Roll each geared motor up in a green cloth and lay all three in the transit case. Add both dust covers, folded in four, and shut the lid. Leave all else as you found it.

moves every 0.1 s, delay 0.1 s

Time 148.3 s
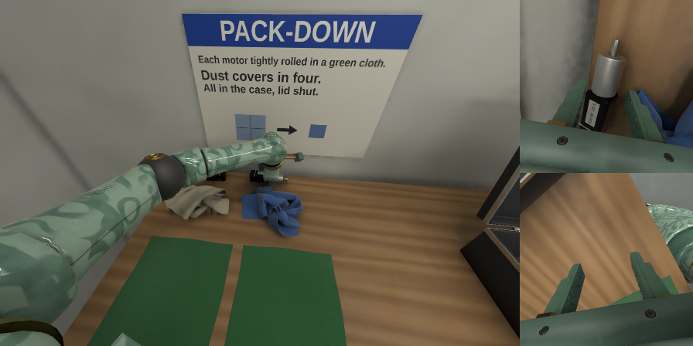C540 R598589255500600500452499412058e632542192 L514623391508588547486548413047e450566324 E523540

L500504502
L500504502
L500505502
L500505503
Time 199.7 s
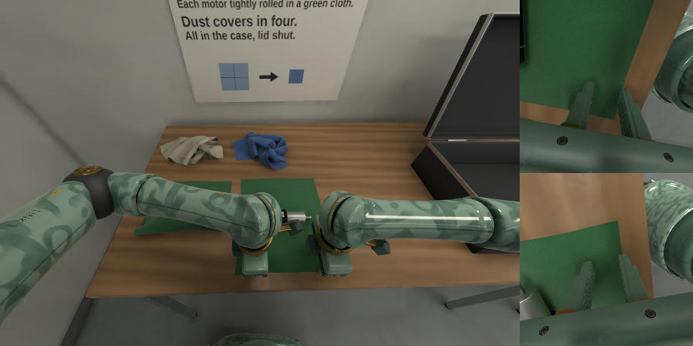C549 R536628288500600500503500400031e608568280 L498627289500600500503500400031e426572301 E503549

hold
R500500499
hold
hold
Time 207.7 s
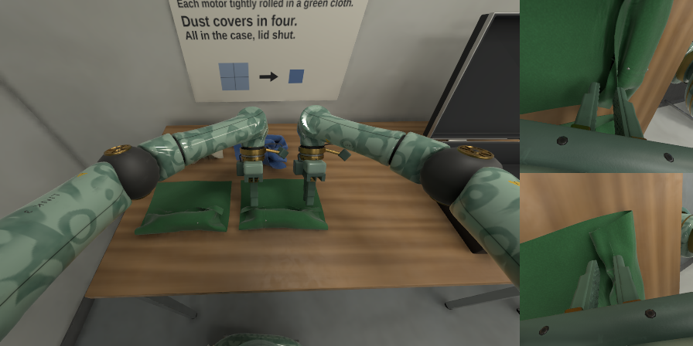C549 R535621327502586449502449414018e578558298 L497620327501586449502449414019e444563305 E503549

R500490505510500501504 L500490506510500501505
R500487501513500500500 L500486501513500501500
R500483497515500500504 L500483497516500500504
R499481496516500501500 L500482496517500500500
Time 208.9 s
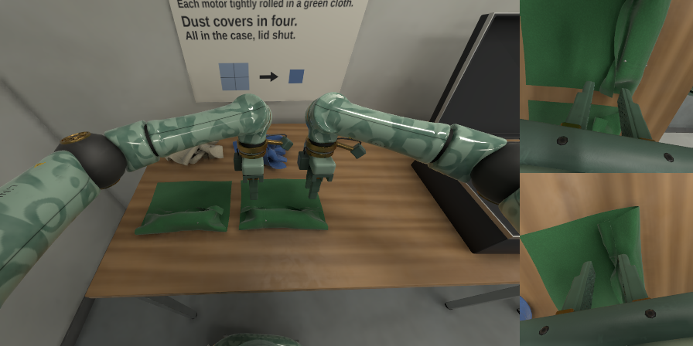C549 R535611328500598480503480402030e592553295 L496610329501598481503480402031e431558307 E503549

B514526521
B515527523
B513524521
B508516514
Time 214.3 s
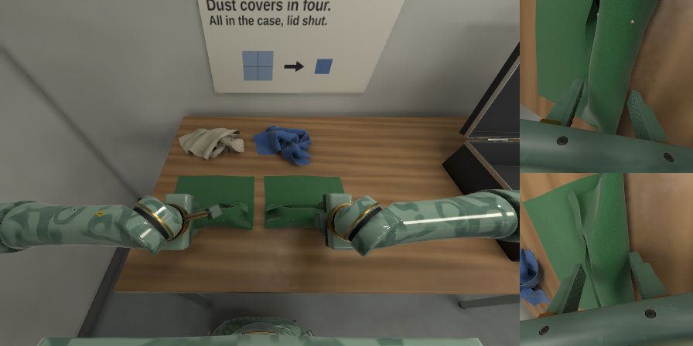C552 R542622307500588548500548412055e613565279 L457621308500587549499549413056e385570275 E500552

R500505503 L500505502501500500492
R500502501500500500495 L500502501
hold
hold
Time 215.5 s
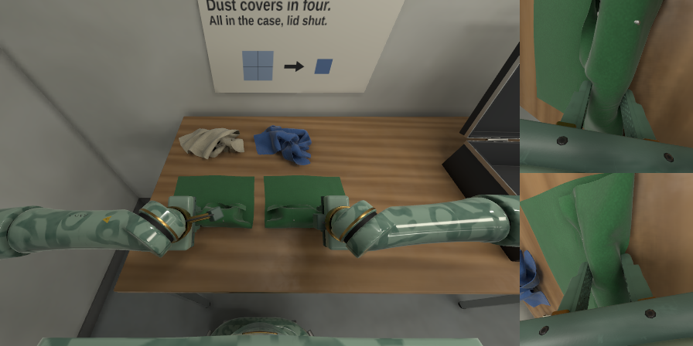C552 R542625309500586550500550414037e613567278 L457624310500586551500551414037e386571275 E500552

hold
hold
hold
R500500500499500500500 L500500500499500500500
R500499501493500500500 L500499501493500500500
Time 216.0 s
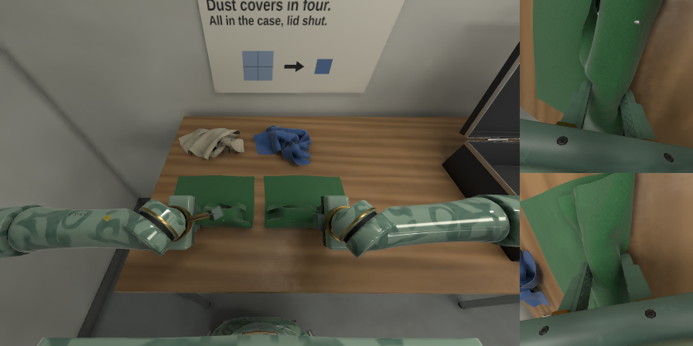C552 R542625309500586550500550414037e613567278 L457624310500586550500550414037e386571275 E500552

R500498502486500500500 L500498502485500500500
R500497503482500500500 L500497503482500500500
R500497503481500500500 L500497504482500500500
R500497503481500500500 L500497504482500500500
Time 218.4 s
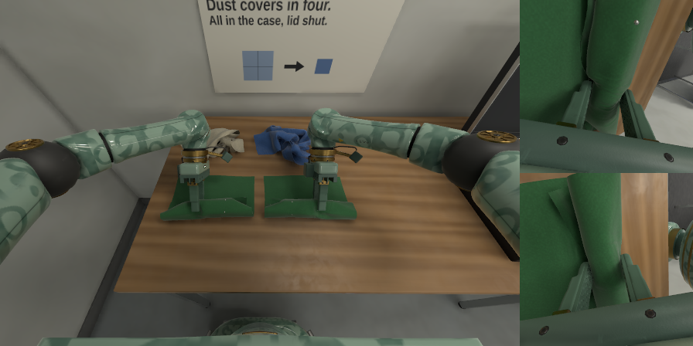C552 R542623315500576435500435424036e586557299 L457623316500575434500434425037e413560299 E500552

R500499502 L500496503
R501498503500500500509 L499497503500500500509
R500496503504500500500 L499495504504500500500
R500496504508500500509 L500496505507500500509
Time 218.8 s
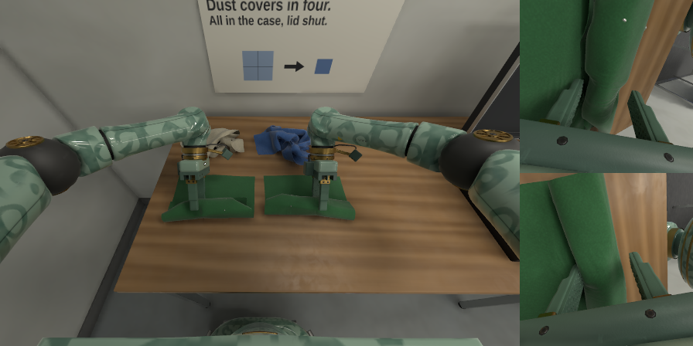C552 R542623316500575434500434425057e585557300 L457621318500575434500434425058e414559300 E500552

R500494505509500500500 L500494505509500500500
R500494505510500500500 L500495504510500500500
R500496503512500500500 L500496502512500499500
R500498500515500500500 L500498500515500500500
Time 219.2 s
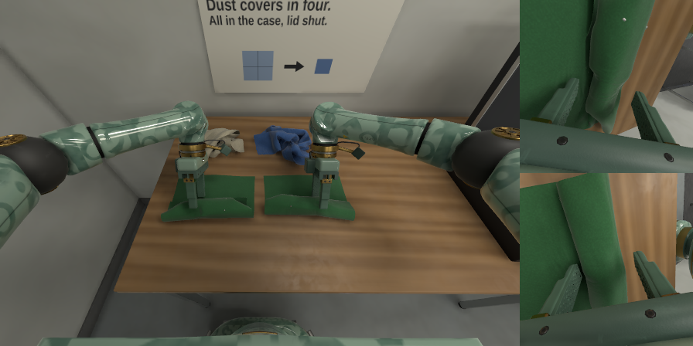C552 R542621318500583444500444417066e590555299 L457619320500583444500444417067e410558298 E500552

R500498499516500500500 L500499499516500500500
R500498499516500500503 L500499499516500500500
R500498499516500500500 L500498499516500500500
R501498499516500500500 L500498499516500500500
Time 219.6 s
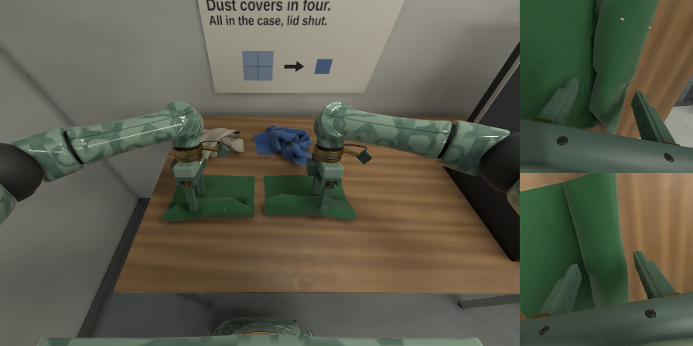C552 R542620319500593464500464407068e598554295 L457619320500593464500464407067e401557294 E500552

R501498499516500500500 L500497499516500500500
R500498499516500500500 L500498499516500500500
R499499498517500501500 L500499498517500499500
R500500497518500500500 L500500497518500499500
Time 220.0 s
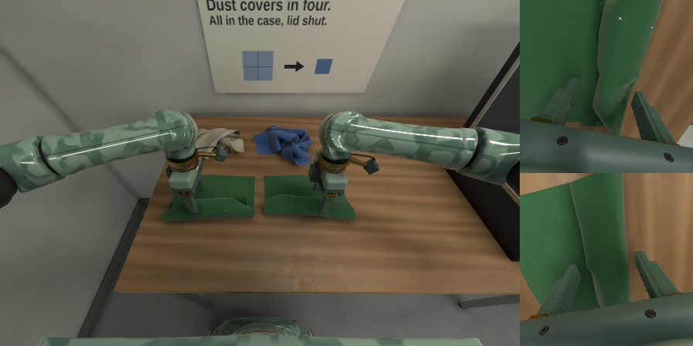C552 R542620318500599488500488401069e604553291 L457618320500599488500488401067e395558290 E500552

R501501496519500500500 L500500496519500500500
R500501496519500500500 L500501496519500501500
R500500497519500500500 L500501496519501501500
R501500497518500500500 L500500497518501500500
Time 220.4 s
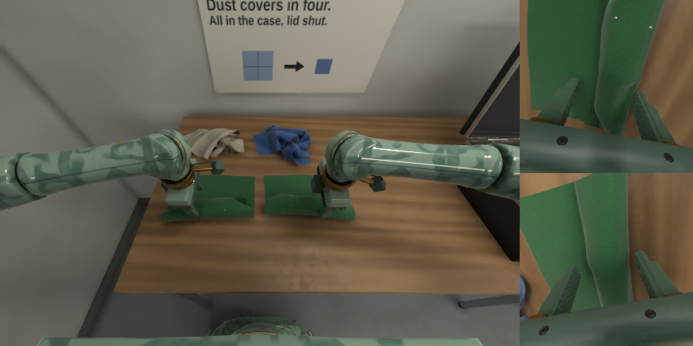C552 R542620317500599515500515401069e610555286 L457618319500599516500516401067e389560285 E500552

R500501498517500500500 L500501498516500500500
R500503499515500500497 L500503499515500500500
R500504500514500500500 L500504499514500500500
R500503499512500500500 L500503499512500500500
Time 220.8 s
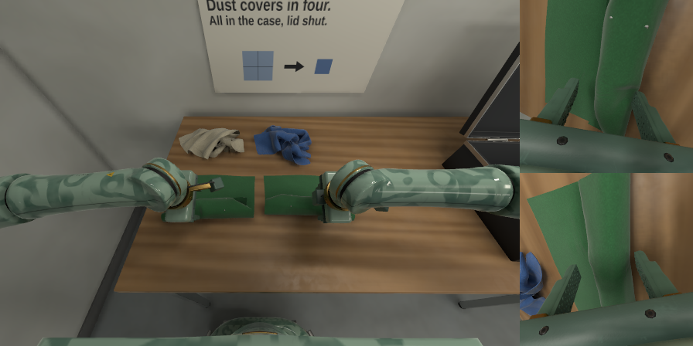C552 R542621316500592540500540408066e613559283 L457619318500592540500540408067e386564280 E500552

R500502499508500500500 L500502499508500500500
hold
R500500500
hold
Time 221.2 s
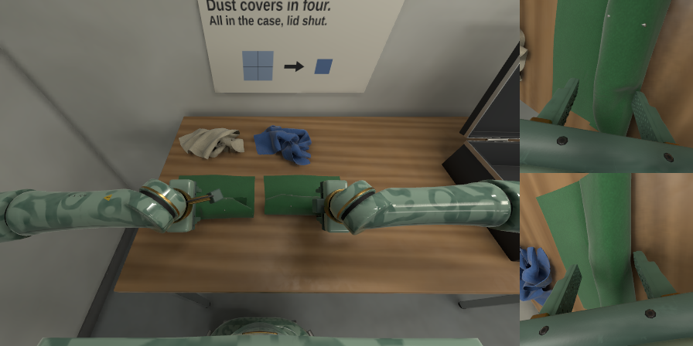C552 R542622316500586550500550414066e613563281 L457620318500586551500551414067e386567278 E500552

hold
hold
hold
L499500500
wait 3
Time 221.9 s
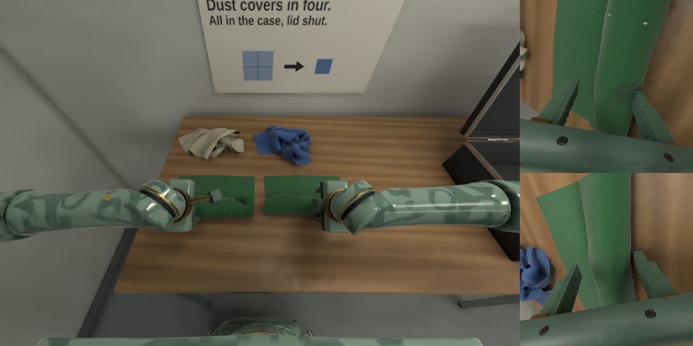C552 R542622316500586550500550414066e613563281 L457620318500586551500551414067e386567278 E500552

R500500500 L500500497
R500501500500500499503 L501501495
L501502494
R499502500500500500493 L501503495500500501493
R499504502 L500504498
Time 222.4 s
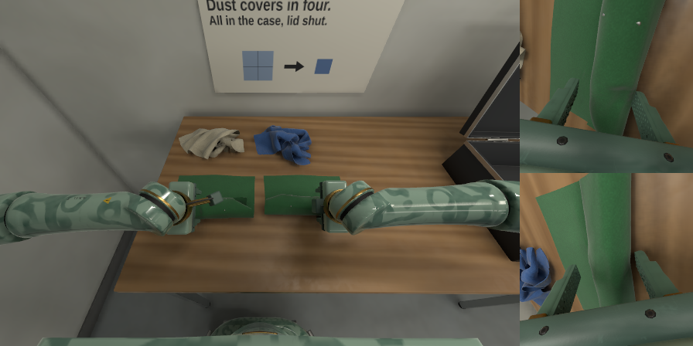C552 R542622316500586550500550414069e613563281 L457621316500586551500551414067e386567277 E500552

R500505504500500500493 L500506502
R500504504 L500505504500500500493
R500503503500500500493 L500504503
R500502501 L500502501500500500493
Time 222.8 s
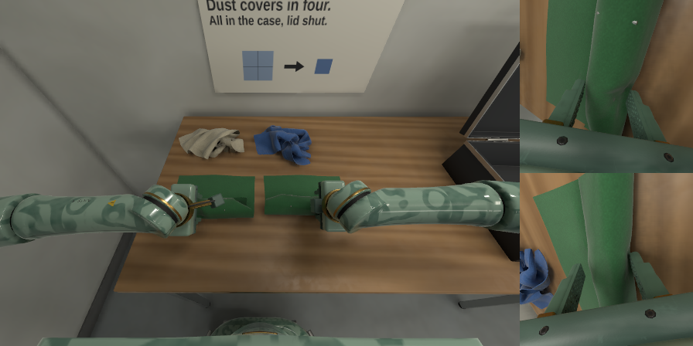C552 R542624318500587550500550413057e612564281 L457623317500586551500551414053e386568277 E500552

R500501500500500500493
L500500499500500500497
R500499500500500500495 L500500500500500500493
hold
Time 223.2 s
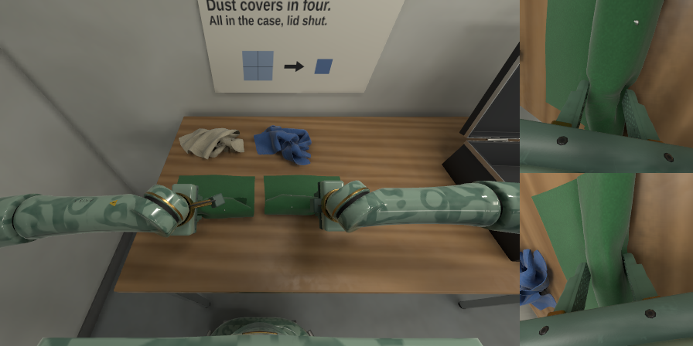C552 R542625318500587550500550413043e612564281 L457623317500586551500551414043e386569277 E500552

R500500500
hold
hold
hold
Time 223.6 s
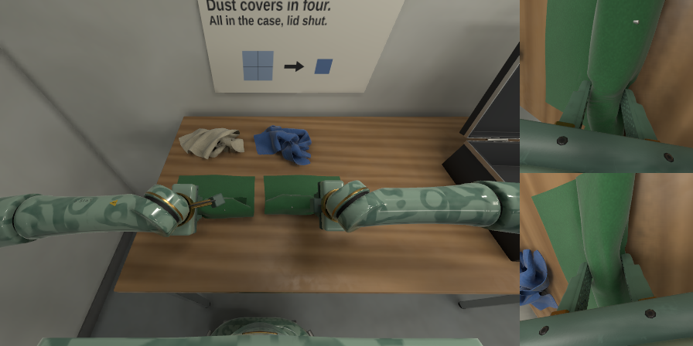C552 R542625318500587550500550413038e612564281 L457623317500586550500550414039e386569277 E500552

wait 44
R500499499500500500495 L500499499500500500494
L500500500
R500500500 L500500500
hold
hold
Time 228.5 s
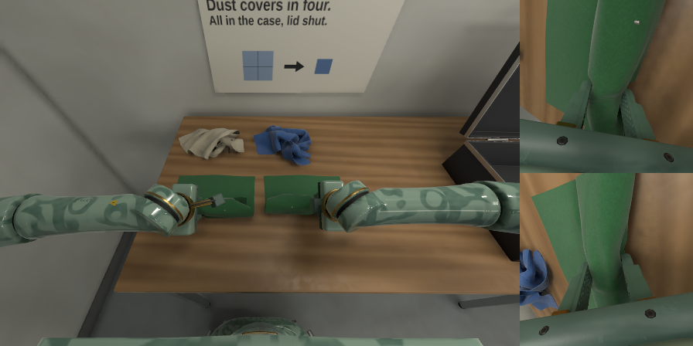C552 R541625318500587550500550413037e612564281 L457623317500586550500550414037e386569277 E500552

hold
R500500500500500500504 L500500500500500500504
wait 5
R501499501496500500500 L500500501496500500500
R501499502489500500500 L500499502489500500500
R500498503484500500500 L500498503483500500500
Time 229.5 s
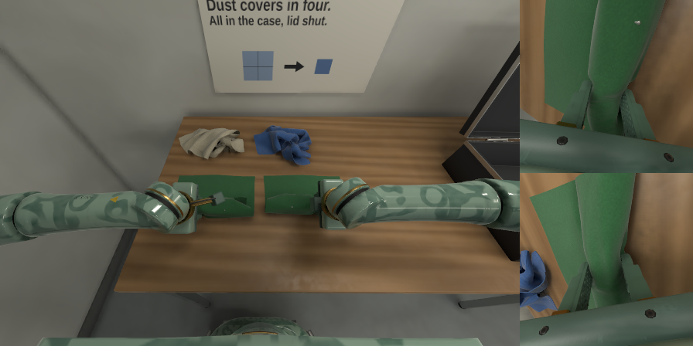C552 R542625319500589546500546411036e612563282 L457624318500589547499547411037e387568278 E500552

R500497504482500500500 L500497504482500500500
R500497504482500500500 L500498504482500499500
R499497503482500500500 L500498504482499499500
R499498503482500500500 L500498504482499500500
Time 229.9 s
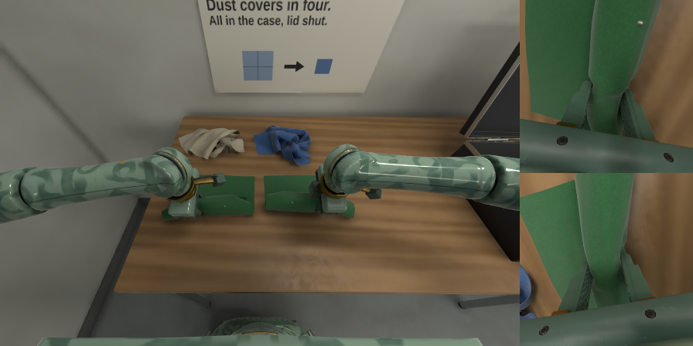C552 R542624320500598520500520402036e610558286 L457623319500598520499520402036e389563283 E500552

R499498503482500500500 L500498504482500500500
R500499503482500500500 L500498504482500500500
R500500504482500500504 L500499504483500500500
R500500504482500500500 L500499503482500500504
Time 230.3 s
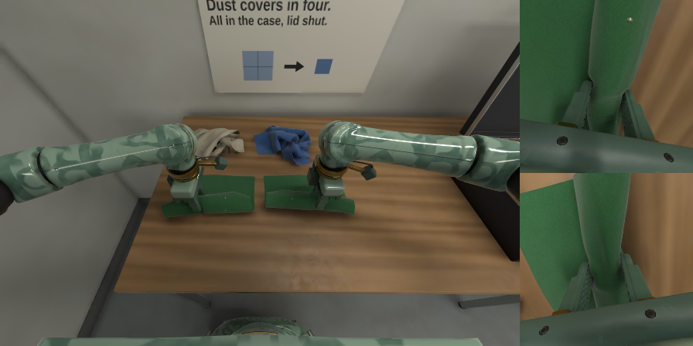C552 R542623321501600493500493400036e605555291 L457622321500600492499492400036e394560288 E500552

R500500504482500500500 L500499503482500500500
R500500503482500500500 L500499504482500500500
R500500503482500500500 L500499504482500500500
R500500503482500500500 L500499504483500501500
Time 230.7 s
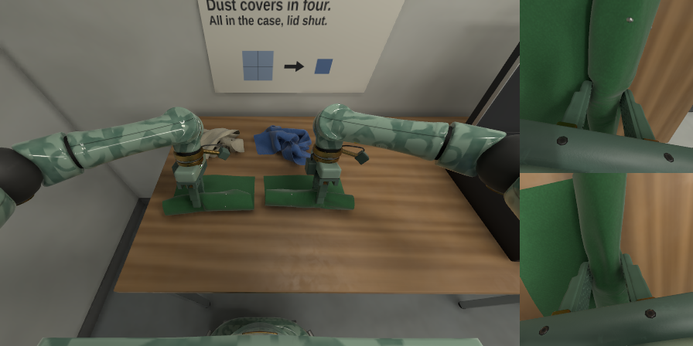C552 R542623323500594465500465406036e596555296 L457622322500594465499465406036e402559294 E500552

R500501503482500500500 L500499503483500501500
R500502502482500500500 L500499503483500500500
R500502502482500499500 L500499504482500500500
R500502502487500499500 L500499503486500500500
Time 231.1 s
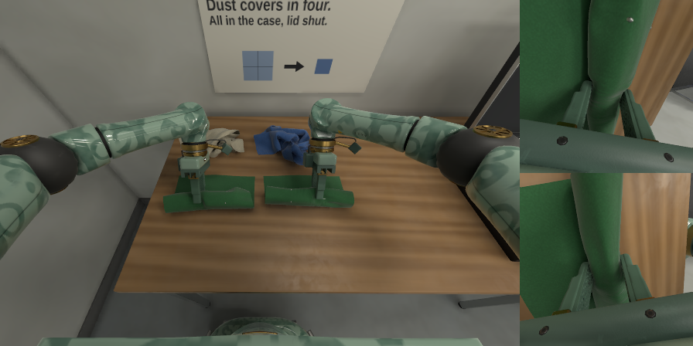C552 R542623325499580440500440420035e584556301 L457623324500581441499441419036e413559300 E500552

L500498502
R500502498500500500504
L500498499
hold
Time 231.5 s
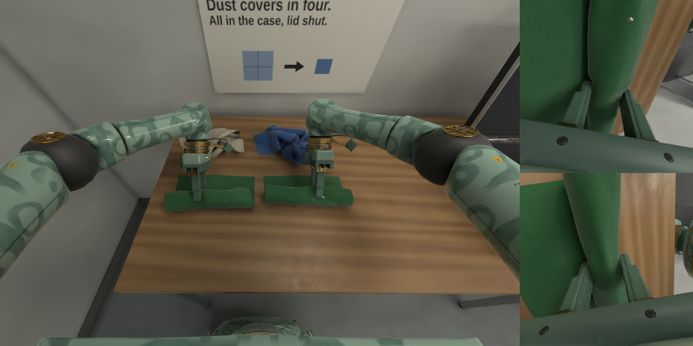C552 R542623326499575434500434425034e576557303 L457622324499575434499434425036e421559302 E500552

hold
hold
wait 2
R500501499500499499510 L500498501499499500510
R500501500500499499514 L500497502499499500512
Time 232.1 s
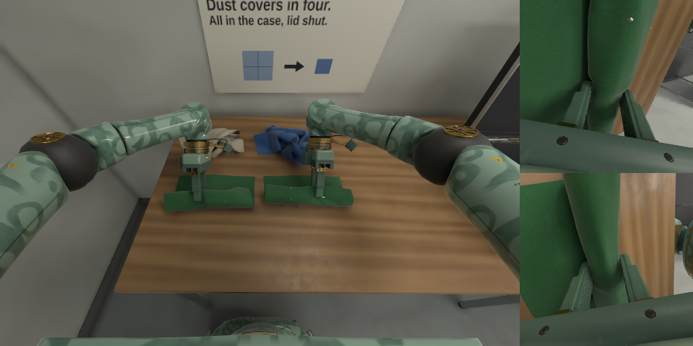C552 R542623326500575434500434425034e576557303 L457623324500575434500434425036e421559302 E500552

R500500501 L500496503
R501498502502500500509 L500497503501500500509
R501496503505500500500 L500496503504500500500
R501496505508500500509 L500496503507500500509
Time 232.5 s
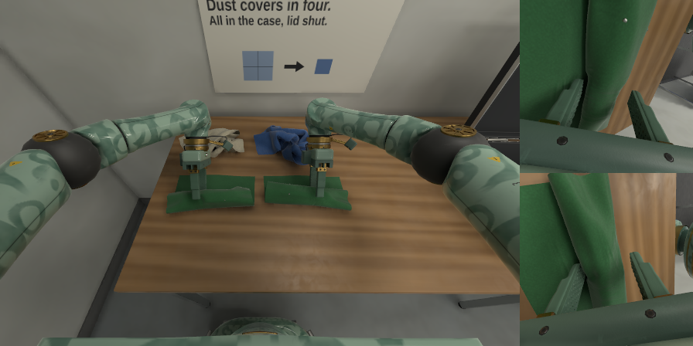C552 R542623326500576435500435424057e575557303 L457621326500576435500435424057e422558302 E500552

R500494505509500499500 L500494504509500500500
R500495504510500499500 L500494503510500500500
R500496502512500500500 L500496501512500500500
R500497500515500501500 L500498499514500500500
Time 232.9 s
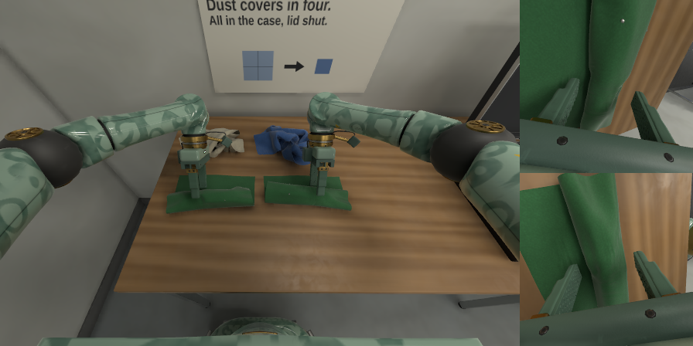C552 R542621329501584446500446416066e581554302 L457619327500584446500446416066e416556301 E500552

R500498499516500500500 L500499499516500500500
R500498499516500500500 L500499499516500500503
R500498499516501500500 L500498499516500500500
R500498499516501500500 L500498499516500499500
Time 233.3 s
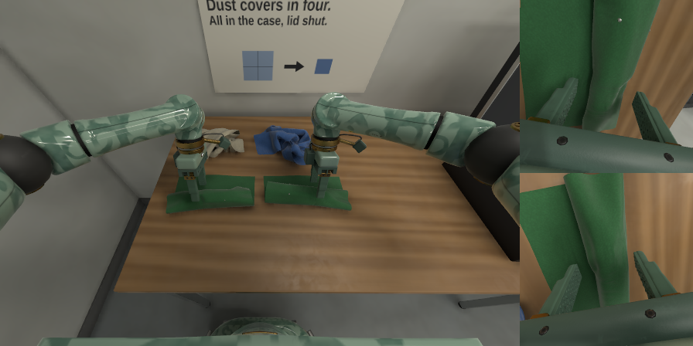C552 R542620329501595468500468405066e592553299 L457619327500594467500467406069e406556297 E500552

R501498499516500500500 L500498499516500499500
R500498499516500500500 L500498499516500500500
R500499499517500501500 L500498498517500500500
R500500497518500500500e517499489 L500500497518500500500
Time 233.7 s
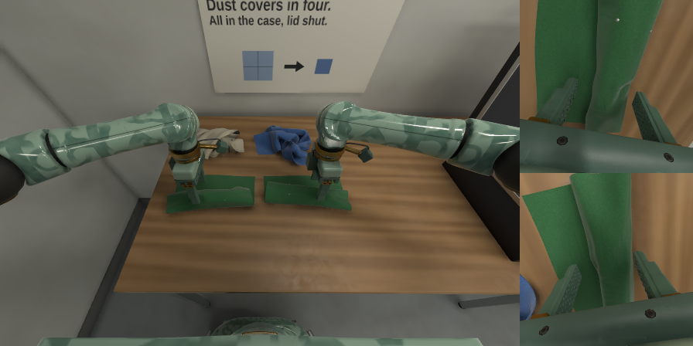C552 R542620328501600492499492400066e600552294 L457618327500600491500491400069e398556292 E500552

R500501496519500500500 L500501496519500500500
R500500496519500500500 L500501496519501500500
R501501496519500500500 L500501497519501500500
R501500497518500500500 L500501497518500500500
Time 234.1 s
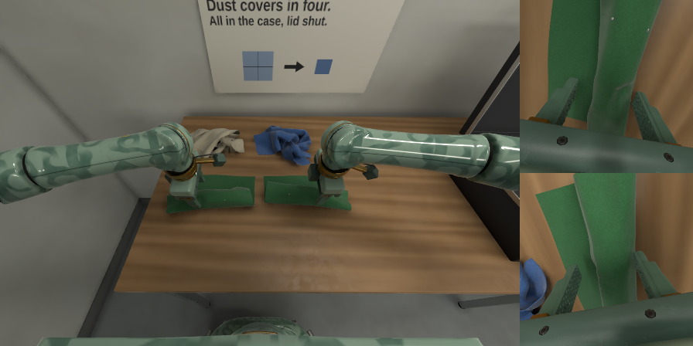C552 R542620327501598520499520402066e607553290 L457619326501598519500519402069e391558287 E500552

R500501498516500500500 L500501497516500500500
R500503499515499500500 L500502498515500500497
R500504500514500499500 L500504500514500500500
R500503500512500500500 L500504500512500500500
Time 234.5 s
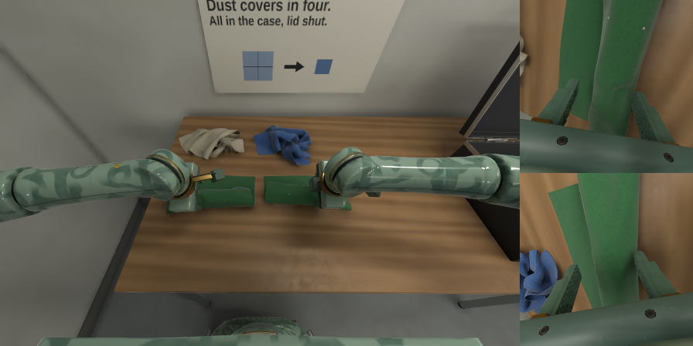C552 R542621327501591542500542409066e610557286 L457619325501591542500542409066e388562282 E500552

R500502500508500500500 L500502499508500500500
R500501499 L500500499
hold
hold
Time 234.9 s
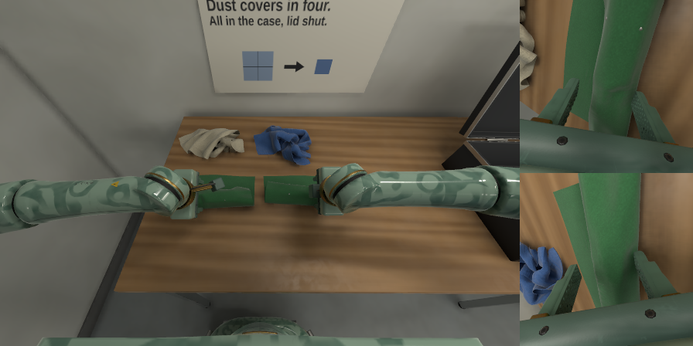C552 R542622326501586551500551414066e611560284 L457620325501586550500550414066e387565280 E500552

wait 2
R500499499 L500500499 B501500500
R500499497 L500500497 B503500500
R501500494 L500500494 B505501500
R501500491 L500499491 B508501500
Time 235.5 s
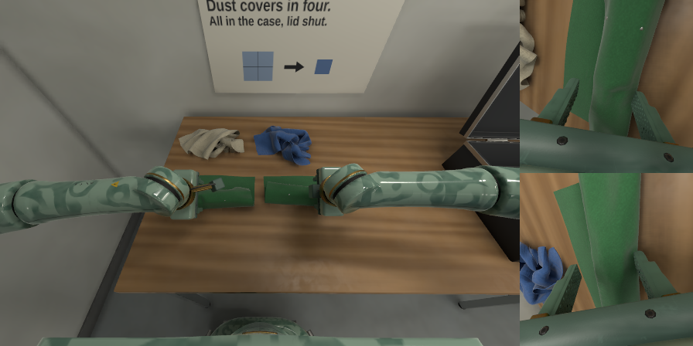C552 R542622326501586551500551414066e611560284 L457620325501586550500550414066e387565280 E500552

R500500489 L500499489 B510500500
R501500488 L501500488 B512500500
R501500486 L502500486 B514501500
R500500485 L501500485 B515501500
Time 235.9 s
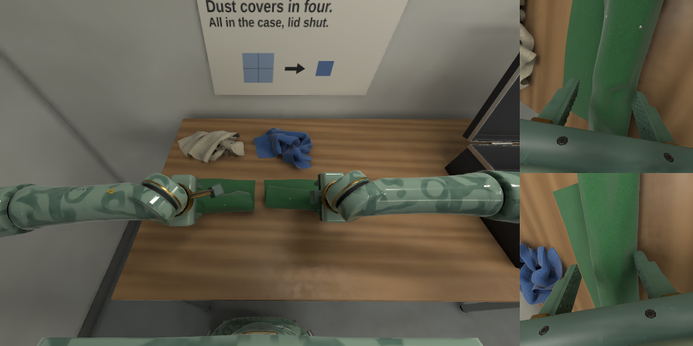C552 R542622322501586551500551414066e612560283 L457620320501586550500550414066e386566279 E500552

R500500485 L500500485 B515501500
R501500485 L501500484 B515500500
R501500486 L501500486 B514500500
R501500488 L501500488 B512501500
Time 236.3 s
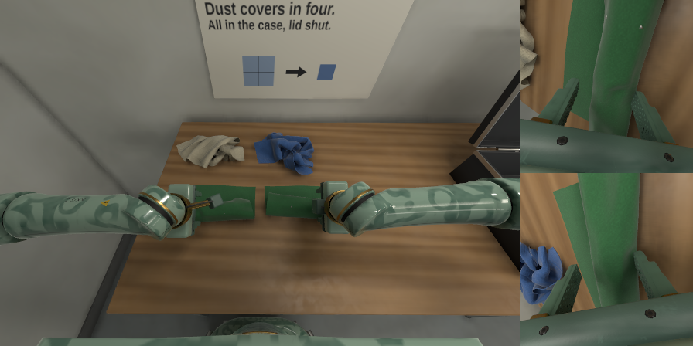C552 R542622315501586551500551414066e613562281 L458620314501586550500551414066e386567277 E500552

R500500489 L500499489 B510501500
R500499491 L499499491 B508500500
R501500495 L500500495 B506500500
R500500497 L501500497
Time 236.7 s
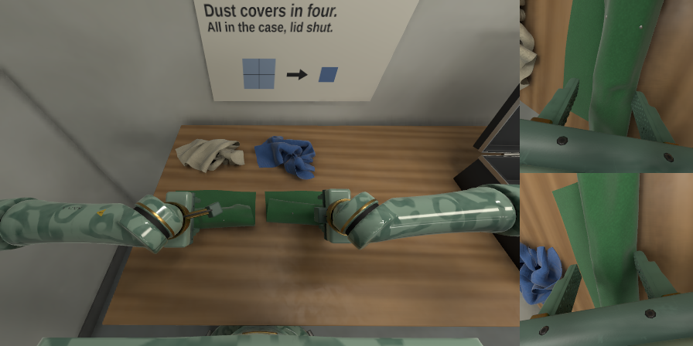C552 R542622311501586551500551414066e614563280 L458620310501586550500550414066e385568276 E500552

hold
hold
hold
hold
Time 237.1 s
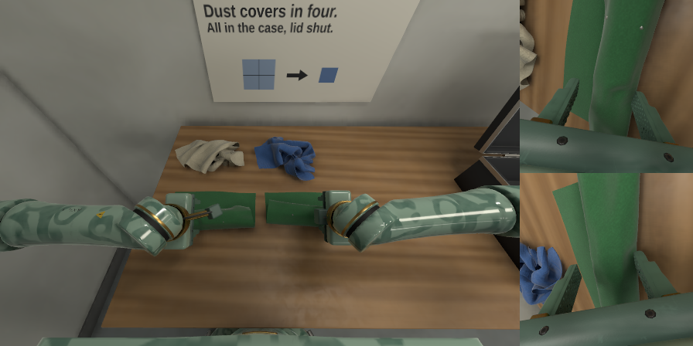C552 R542622310501586551500551414066e613563281 L458620309501586550500550414066e385568277 E500552

hold
hold
R500500497 L500500497
R500501496 L500501494500500500503
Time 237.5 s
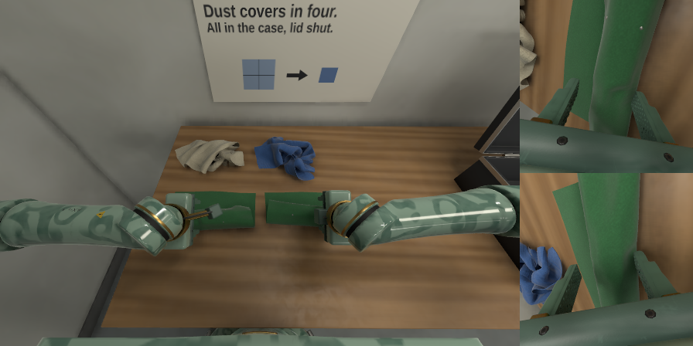C552 R542622310501586551500551414066e613563280 L458620309501586550500550414066e385568276 E500552

R500501495500499500500 L499502492500500501500
R500501495500499500493 L499502494501500501493
R500503499 L500504498
R500505503 L500506502500500500493
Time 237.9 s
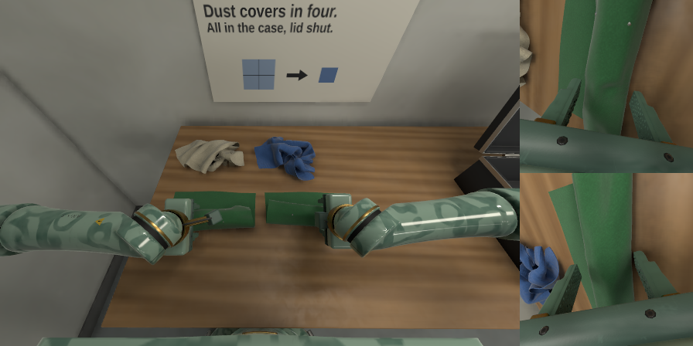C552 R542623308500586551500551414059e614563280 L458621306500586551500551414062e385569276 E500552

R500505504499500500493 L500505504
R500504503 L500504503500500500493
R500502501500500501493
L500501500500500500495
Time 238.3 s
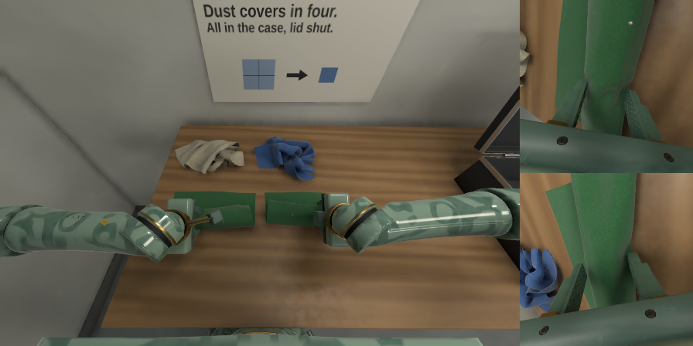C552 R542625310500587550500550413045e613564280 L458623308500586551500551414048e385570275 E500552

R500500499500500500497
R500499500500500500493 L500500500500500500495
hold
hold
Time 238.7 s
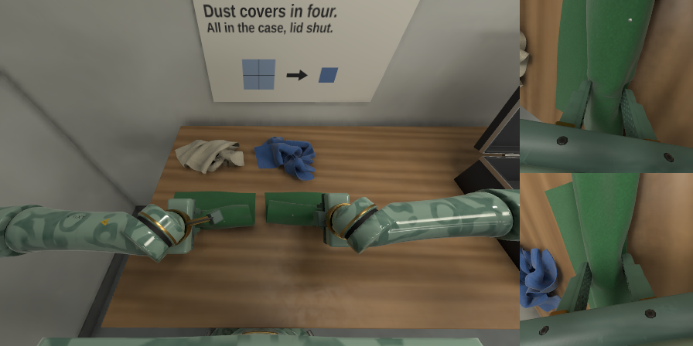C552 R542625310500586550500550414039e613564280 L458624308500586551500551414038e386570275 E500552

R500500500500500500494 L500500499500500500495
hold
hold
R501502499500500499493 L500500500499500500493
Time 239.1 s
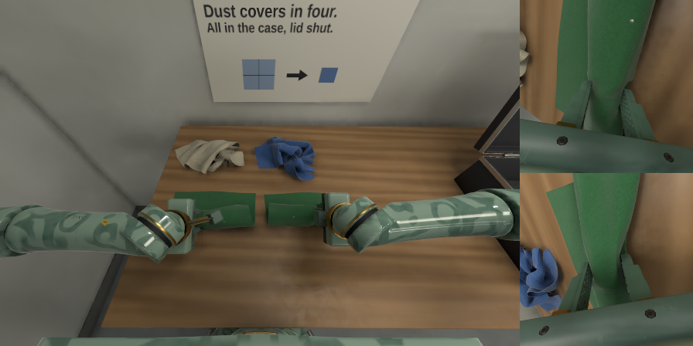C552 R542624310500586551500551414036e614564280 L458624308500586551500551414037e386570275 E500552

hold
L500501500500500500493
L500501500500500501504
R500502500498500500500 L500500500498500501500
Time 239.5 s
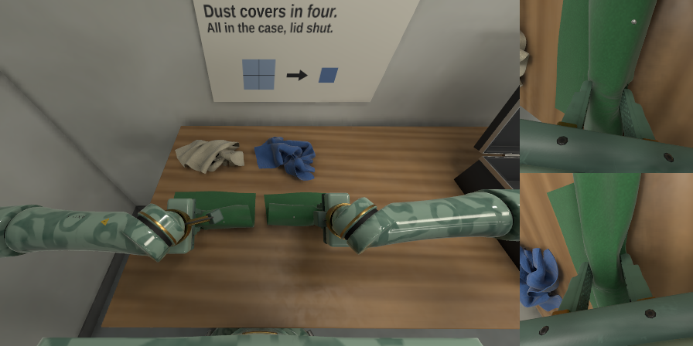C552 R542624310500586551500551414036e613564280 L458624308500586551500551414036e386570275 E500552

R501501501492500500500 L500500501492500500500
R501500502485500500500 L500499503485500500500
R500500504481500500500 L500499503481500500500
R500500504481500500500 L500499504481500500500
